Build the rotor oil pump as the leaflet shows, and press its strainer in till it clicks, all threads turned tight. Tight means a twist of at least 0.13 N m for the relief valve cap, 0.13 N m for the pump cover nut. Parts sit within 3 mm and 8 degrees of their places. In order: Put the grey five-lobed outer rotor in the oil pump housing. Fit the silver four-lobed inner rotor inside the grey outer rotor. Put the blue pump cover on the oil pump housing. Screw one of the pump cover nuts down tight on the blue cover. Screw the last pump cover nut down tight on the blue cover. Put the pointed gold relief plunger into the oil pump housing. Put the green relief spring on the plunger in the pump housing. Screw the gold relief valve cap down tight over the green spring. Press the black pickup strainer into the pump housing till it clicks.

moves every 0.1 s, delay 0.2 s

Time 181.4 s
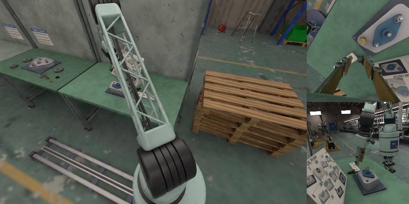C546 R443685490539592499462517591052e445526414

R510510504506473490500
R507511503505479493500
R505511501504486495500
R504510501502492497500
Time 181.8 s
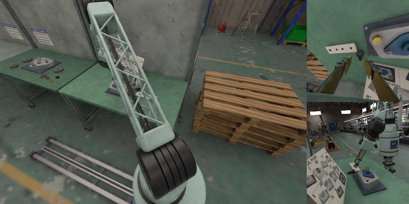C546 R449690493549584525428522566052e440524410

R502506501501496499500
hold
R500500500
hold
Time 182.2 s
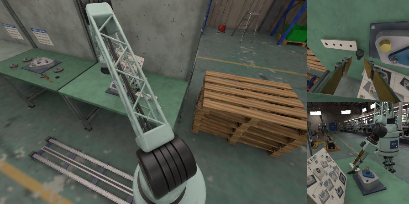C546 R450694493548580535420523556052e438525409

hold
hold
R502508500
R504516501
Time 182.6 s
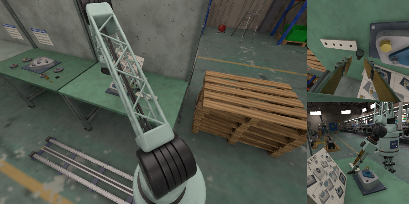C546 R450694494548580535420523556052e438525410

R504523503500499499500
R504525503
R503521502
R503514501
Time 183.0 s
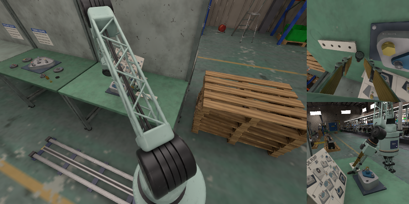C546 R452700494548580535420524555052e438530412

R501505501
R500502500
hold
R500500500500500500460
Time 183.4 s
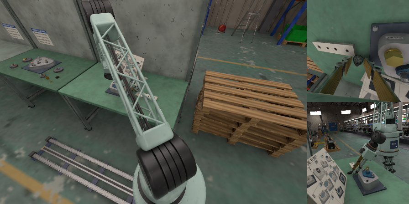C546 R453706495549580536420524555052e438535415

R500499500500500500460
R500500500500500500460
R500500500500500500460
R500500500500500500490
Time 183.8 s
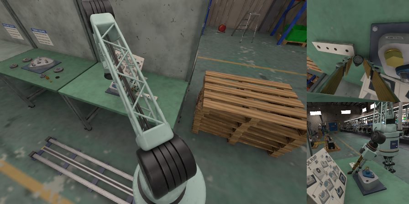C546 R453706495549580536420524555042e438535415

R500500500500500500490
R500500500500500500490
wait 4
R500492500
R500483500499498500500
R499472500497490498500
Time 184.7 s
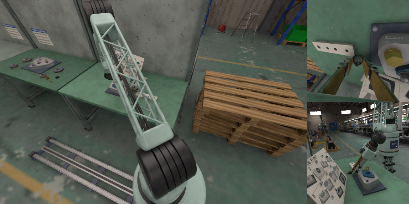C546 R453706495549580536420524555040e438534414

R497466501493481494500
R494465502490471489500
R491467503487464485500
R488470503487461483500
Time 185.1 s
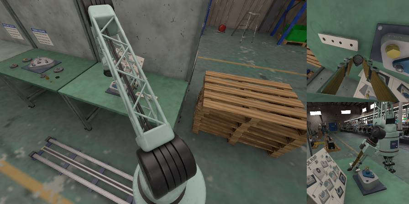C546 R452694495545580540412532534040e440522409

R484472504488460483500
R480477505488460482500
R478480506489460481500
R475484508490460481500
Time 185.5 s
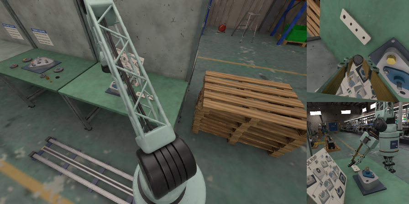C546 R447682497538578549418553480040e442513403

R473487508491460481500
R470492508492460480500
R469494508493460479500
R469496508494460479500
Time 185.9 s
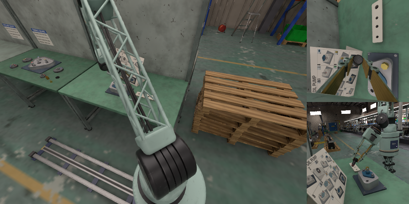C546 R434674500528577558471564429040e440508398

R470497508494460479500
R469497508495460478500
R469497509496460477500
R469499509498460477500
